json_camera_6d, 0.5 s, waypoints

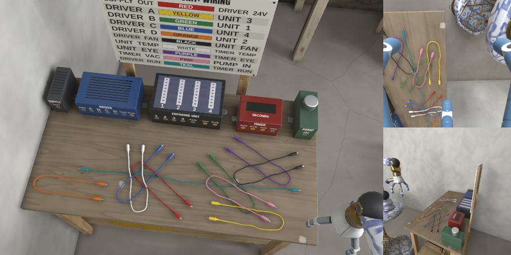R 411 287 1102, 0 42 91, -61 72 -33, 131, tips 0 -73 147, 64 37 147, -64 37 147. Base. Camera 1478, 0 -42 -91
{"arm": {"position": [0.411, 0.287, 1.102], "rotation": [0.789, 0.561, -0.253, -0.615, 0.716, -0.331], "gripper": 0.131, "thumb": [0.000, -0.073, 0.147], "index": [0.064, 0.037, 0.147], "middle": [-0.064, 0.037, 0.147]}, "base": [0.000, 0.000, 0.000]}

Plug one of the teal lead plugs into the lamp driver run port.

{"arm": {"position": [0.411, 0.287, 1.102], "rotation": [0.788, 0.561, -0.252, -0.615, 0.716, -0.330], "gripper": 0.097, "thumb": [0.000, -0.060, 0.147], "index": [0.046, 0.026, 0.147], "middle": [-0.046, 0.026, 0.147]}, "base": [0.000, 0.000, 0.000]}
